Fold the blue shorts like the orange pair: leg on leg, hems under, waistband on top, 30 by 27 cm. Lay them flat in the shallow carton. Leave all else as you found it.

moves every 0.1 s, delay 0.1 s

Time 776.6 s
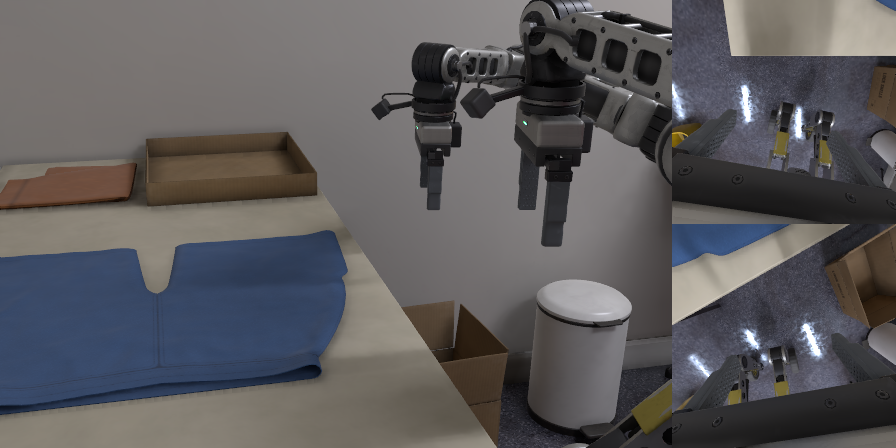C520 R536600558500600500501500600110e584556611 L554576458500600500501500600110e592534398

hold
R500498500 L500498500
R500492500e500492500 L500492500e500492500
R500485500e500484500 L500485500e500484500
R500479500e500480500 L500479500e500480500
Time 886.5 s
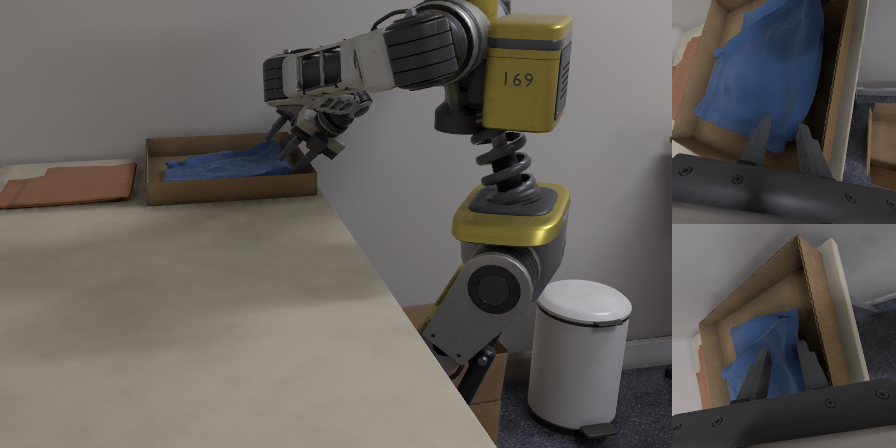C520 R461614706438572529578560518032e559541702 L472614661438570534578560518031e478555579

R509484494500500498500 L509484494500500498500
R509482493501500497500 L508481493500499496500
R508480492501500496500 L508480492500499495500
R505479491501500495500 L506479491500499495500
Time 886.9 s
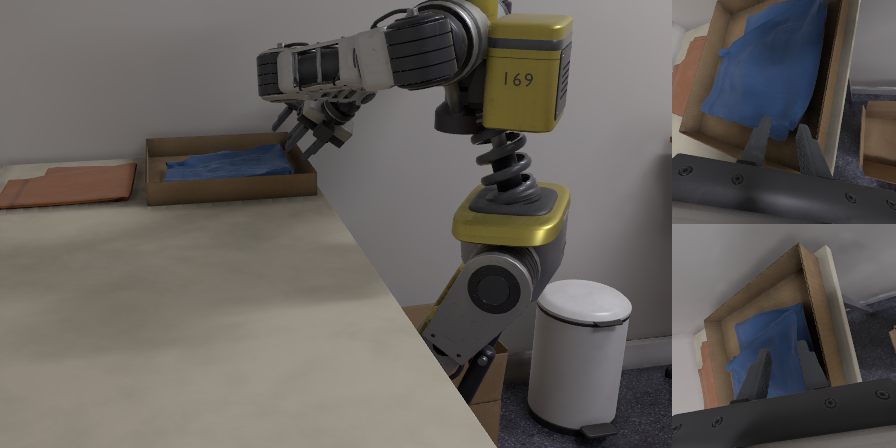C520 R466607703440574530580558518032e564538703 L477606658440573534580557518031e475552577

R504479490501500495500 L504479489500499495500e491488494
R503479488501500495500 L503479488500499495500
R503478487501500494500 L503478487499499494500
R503477485500499493500e493488499 L503477486499499493500
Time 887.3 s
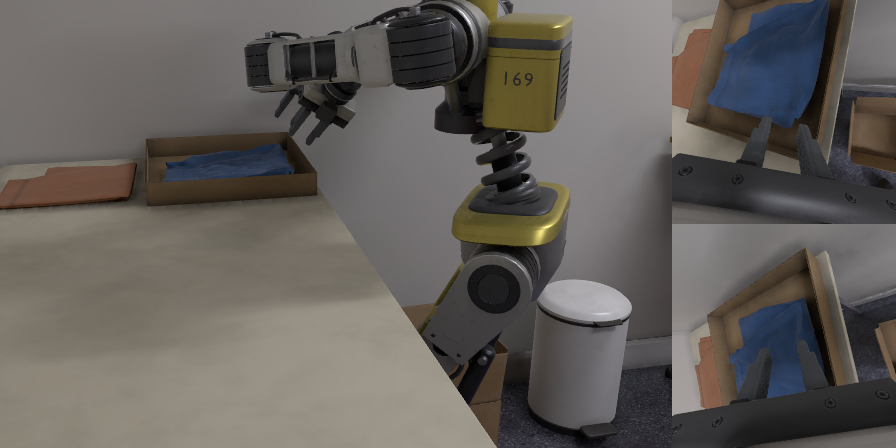C520 R468597699445578531584552519032e564535703 L479597653445577533584551519031e471548574

R503477484500499493500e493485499 L503477486499499493500
R503477485500499493500 L503478485499499493500
R503478485500499493500 L503479485499499493500
R503481486500499494500 L503481487499499494500
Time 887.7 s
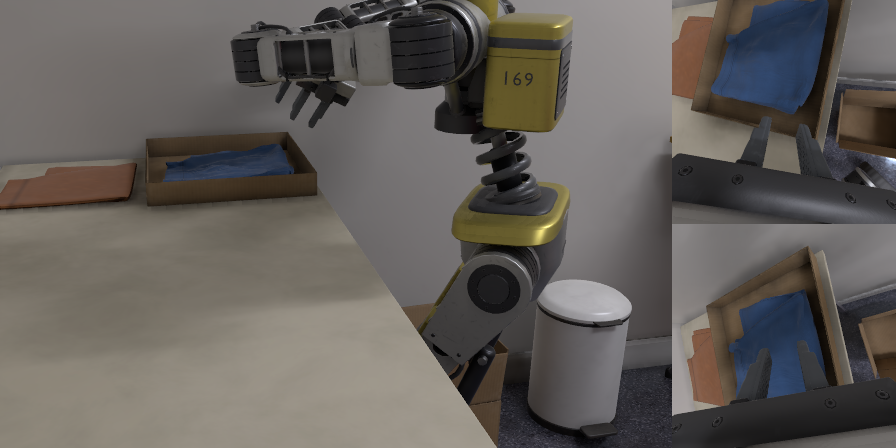C520 R470587692453583530588542520032e561529702 L480587647454583532589542520031e466544569

R503485489500500495500 L503485489499499495500
R501490493500500496500 L502490493499499496500
R500494496500500497500 L501494496
L500497498500500499500
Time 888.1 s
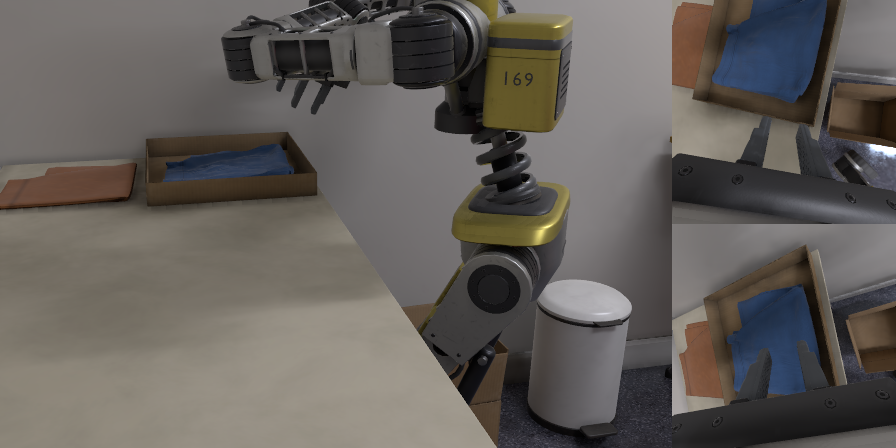C520 R471580687459586530591536521032e558526702 L481580642460586530591536520031e464542566

hold
R500500500
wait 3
L500501500
hold
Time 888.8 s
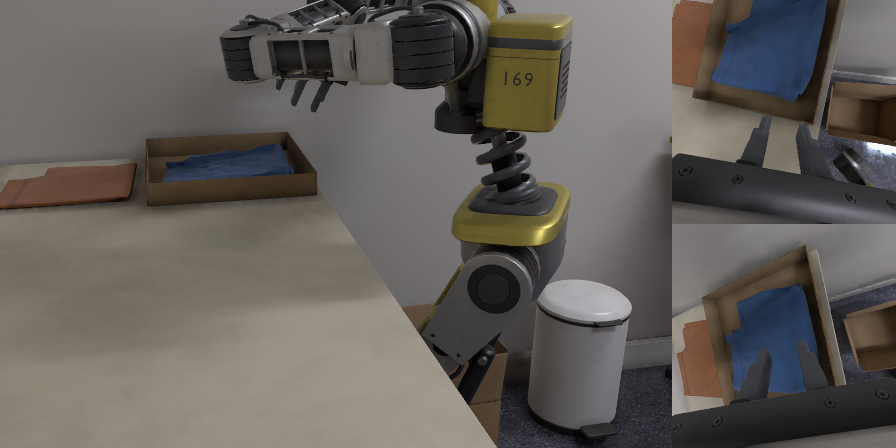C520 R471579687461587530592534521032e557525701 L481579641461587530592534520031e464542565

hold
L500500501
hold
hold
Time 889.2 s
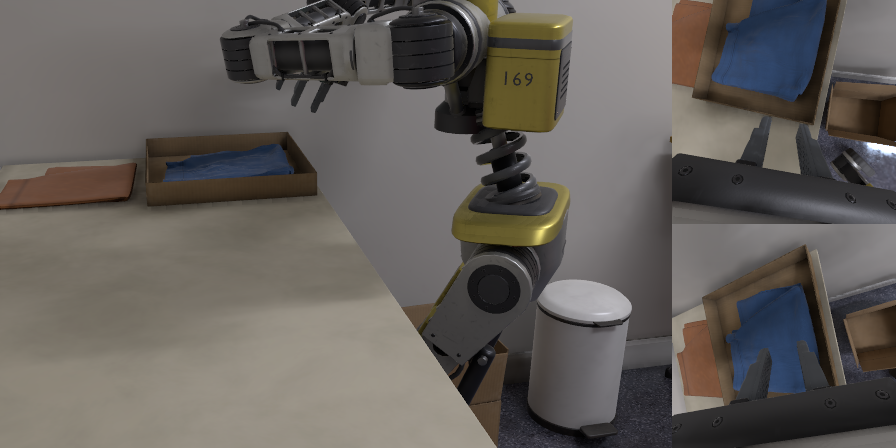C520 R471579687461587530592534521032e557525701 L481579641461587530592534520031e464542565

R499502502 L499502501
R498504505499500499500 L498504503500500499500
R496508509499500497500 L495508506500500497500
R493511513499499495500 L493511508500500496500
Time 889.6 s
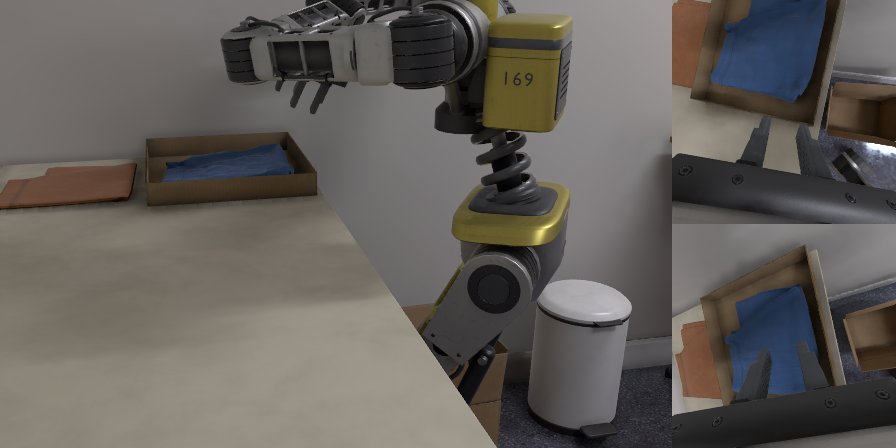C520 R470580688462588529592533520032e557525701 L481580642462588530592533520031e464543565

R490515517499499494500 L490515511501500495500
R489518521499499493500 L489518514501500493500
R488520524499499492500 L487521515501499492500
R487522525499500492500 L487522516501500492500
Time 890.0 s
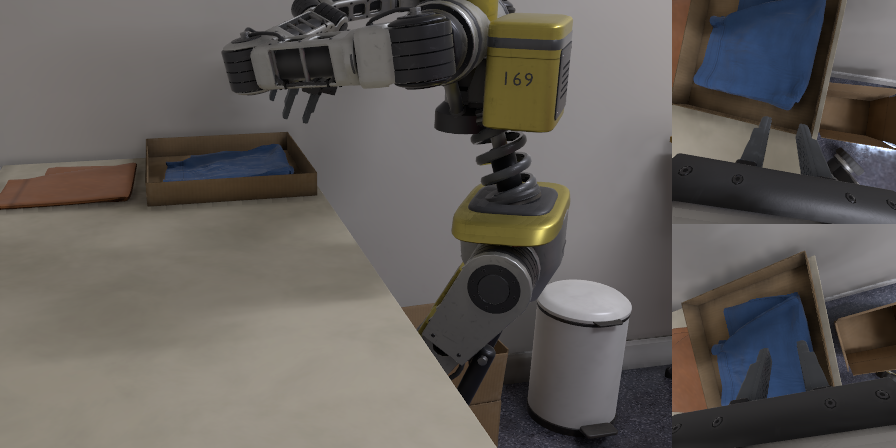C520 R466588697471592527595524521032e552527701 L476588648470591530595524521031e464547565

R488522523499500493500 L488522515501500493500
R489522521499499493500 L489522514501500494500
R490521519499499494500 L490521512501500494500
R492520516499499495500 L491520510501500495500
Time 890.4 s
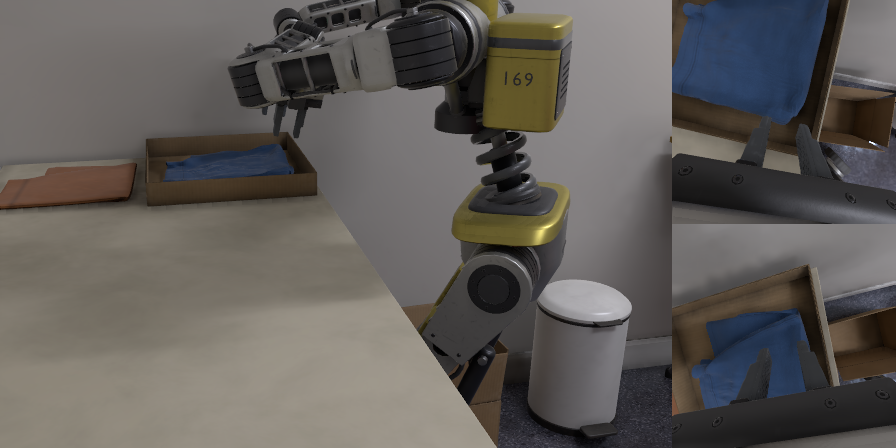C520 R461598707481595525597513521032e542530698 L471598654480593531597514521031e467552567

R494519512500500496500 L494520508501500496500
R495519509500500497500 L496519506501500497500e504506503
R497519505500500498500 L497518503501500498500
R499518502500500498500 L499518501
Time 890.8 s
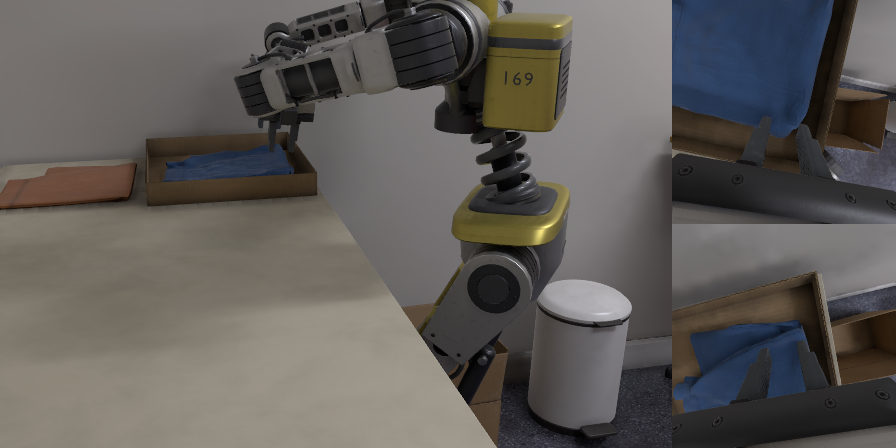C520 R458606712487596524597508522032e535534695 L468606658486594532597508521031e469556568

R500517501 L500518500500500499500
R500517500 L500516501
R500516500 L500516500500500499500
R500515500500500499500 L500515500
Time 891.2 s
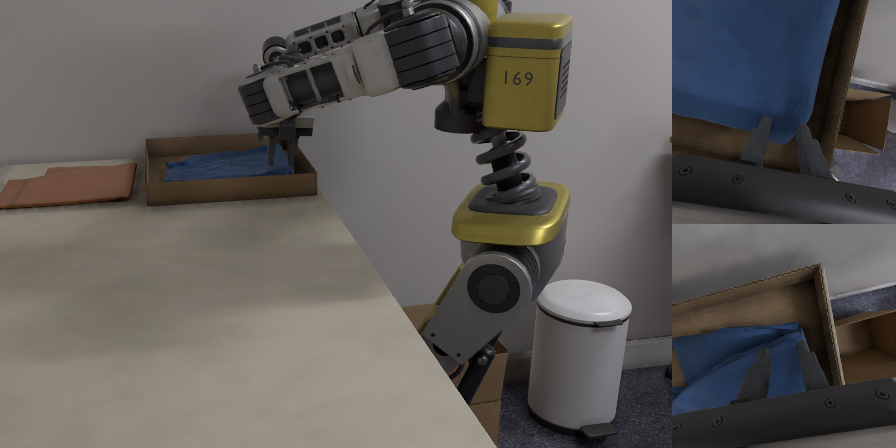C520 R458614712488596524597506522032e533538694 L468614658487594532598506521031e470560568

R500513500 L500513500
R500512500 L500511500
R500509500 L500509500
R500507500 L500507500
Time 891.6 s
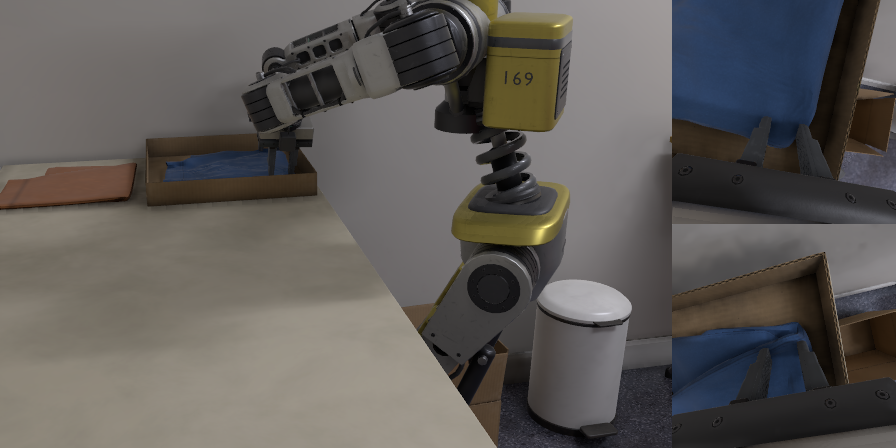C520 R458620712489597524597505522032e531541693 L468620658488594532598506521031e472563568

R500505500 L500505500
L500503500
hold
R500501500
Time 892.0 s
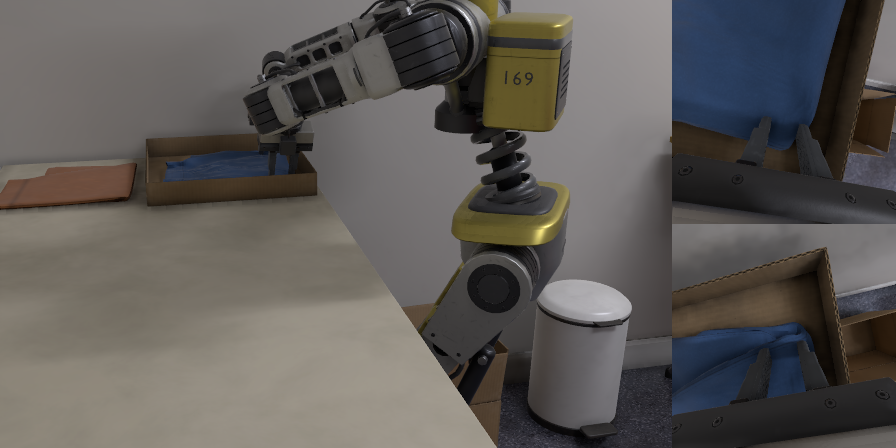C520 R458621712489597524597505522032e531542693 L468621658487594532598506521031e472564568

hold
R500500500
R500497500 L500497499
R500492500 L500493499
R500486500e502490502 L500487500
R501481499 L501481500
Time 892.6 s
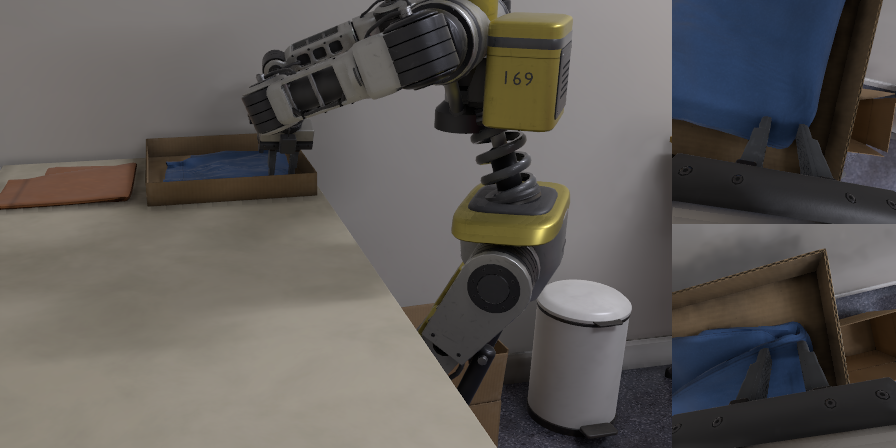C520 R458620712489597524597505522032e531541693 L468620658487594532598506521031e472563568

R501479499 L501479499
R501479500 L501479499e494487498
R501480499 L501479500
R501481499 L501480500
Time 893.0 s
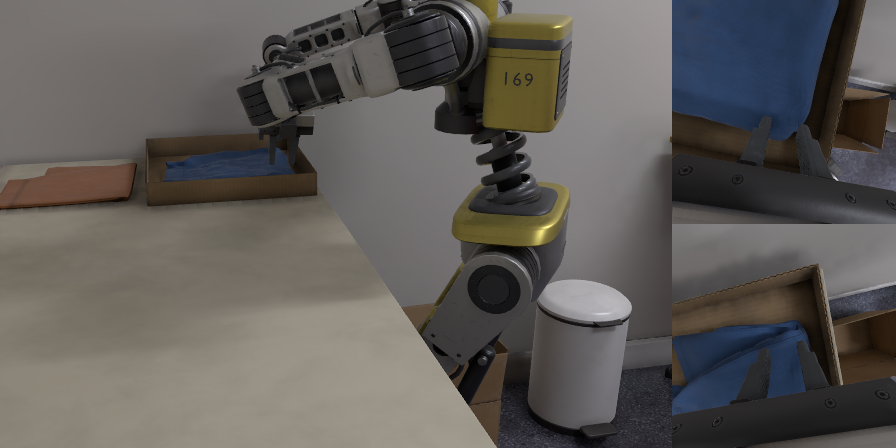C520 R458611712489596524597505522032e533536694 L469611657487594532598506521031e470559568

R501485500 L500485500
R500490500 L500491499
R500496500 L500496500
hold
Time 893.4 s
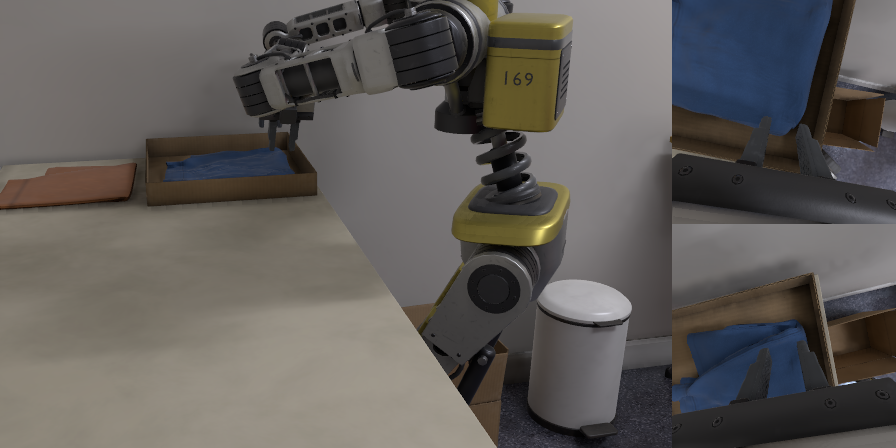C520 R459604711489596524597505522032e534533695 L469604657488594532598506521031e468556568

L500500500
hold
R499499499500500500540 L500500500500499500540
R500497499500500500540 L500498499500499500540
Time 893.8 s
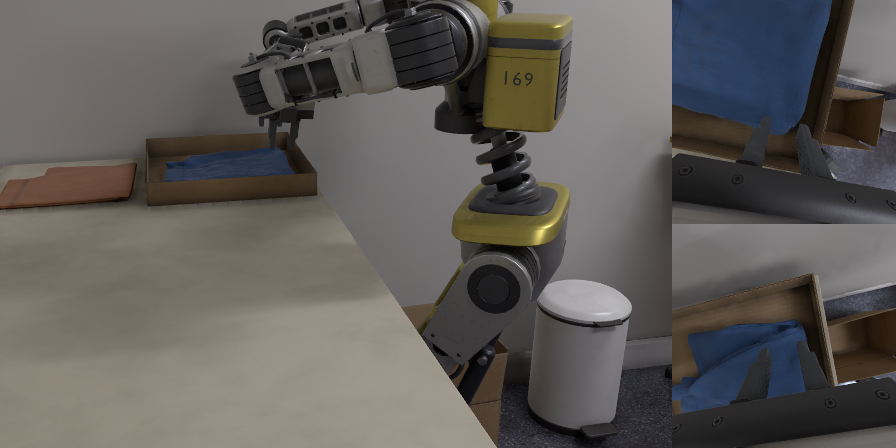C520 R459604711489597524597505522033e534533695 L469604657487594532597506522031e468556568

R501495499500500500540 L501495498500500500540
R502491499500500501538 L501490497500500500540
R503486498 L503485495500500500537
R505481497 L504481492499500501500
